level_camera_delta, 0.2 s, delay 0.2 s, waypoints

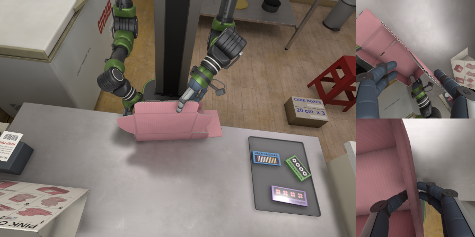R -125 806 478, 1 99 -14, -100 1 -1, 4, tips 0 -11 142, 12 9 143, -12 11 144. L 80 584 416, -28 94 -19, -61 -33 -72, 76, tips 0 47 146, 12 -46 147, -12 -45 147. Base. Camera 1624, 7 85 52, 100 -8 0

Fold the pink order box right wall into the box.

R500517501500500500497t500516492i500487494m500486494 L500500500t500500500i500499500m500500500 B500500500
